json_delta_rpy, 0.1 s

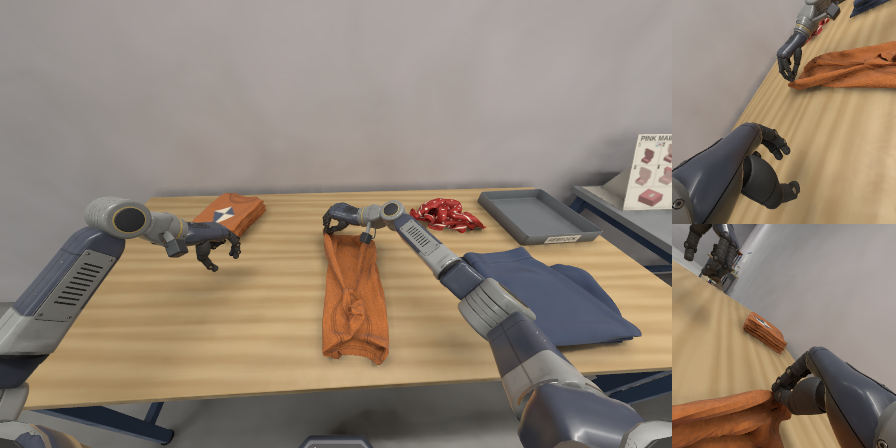R 684 26 885, 24 46 -86, 40 76 51, 0, tips 15 42 125, 24 49 125, 6 51 127, -10 43 56, -22 42 51. L 499 288 943, 0 0 -100, -81 58 0, 39, tips 15 -20 125, 23 -74 125, 6 -74 125, -10 -40 66, -22 -39 60. Base. Head 0 40. Camera 119 1 1386, 76 0 -65, 0 -100 0

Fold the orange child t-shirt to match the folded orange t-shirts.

{"right": {"position": {"x": 1.3, "y": -5.7, "z": -0.8}, "rotation": {"roll": 2.4, "pitch": -1.3, "yaw": 0.4}}, "left": {"position": {"x": -0.1, "y": -0.3, "z": 0.2}, "grip": 0.42}}
